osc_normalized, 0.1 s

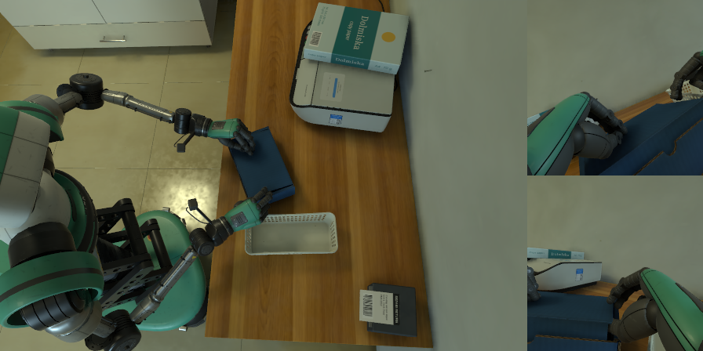R 562 -114 82, 68 45 -58, 72 -32 61, 17, tips 15 31 124, 24 63 125, 6 64 125, -10 40 66, -22 39 59. L 590 32 88, 44 -57 -70, -67 31 -68, 0, tips 16 -47 122, 25 -51 126, 7 -52 127, -10 -41 62, -22 -39 56. Base. Camera 481 -480 1078, 10 38 -92, 90 -43 -8

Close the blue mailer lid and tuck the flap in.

[0.000, 0.000, 0.000, 0.000, 0.000, 0.000, 0.67, 0.000, 0.000, 0.000, 0.000, 0.000, 0.000, 0.000, 0.000, 0.000, 0.000, 0.000, 0.000, 0.000, 0.000, 0.000, 0.004, -0.001, 0.023, 0.000, 0.000, 0.000, 1.00, 0.000, 0.000, 0.000, 0.000, 0.000, 0.000, 0.000, 0.000, 0.000, 0.000, 0.000, 0.000, 0.000, 0.000, 0.000, 0.000, 0.000, 0.000]
